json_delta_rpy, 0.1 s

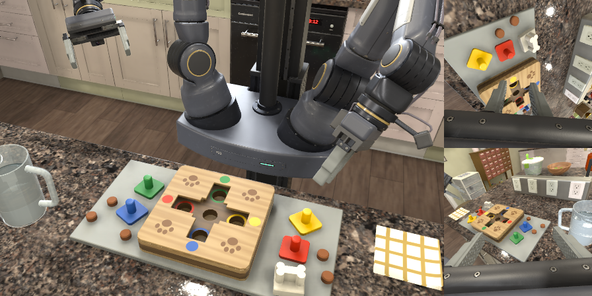R 289 -318 256, 71 62 -34, 63 -77 -10, 110. L 423 219 176, 42 -40 -81, 81 -22 54, 36. Camera 970 233 662, -73 -28 -63, -35 94 -1

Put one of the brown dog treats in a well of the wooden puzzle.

{"right": {"position": {"x": 0.4, "y": 0.1, "z": -0.1}}, "left": {"position": {"x": 11.1, "y": 5.0, "z": -7.2}, "rotation": {"roll": 5.3, "pitch": 0.2, "yaw": -4.5}}}
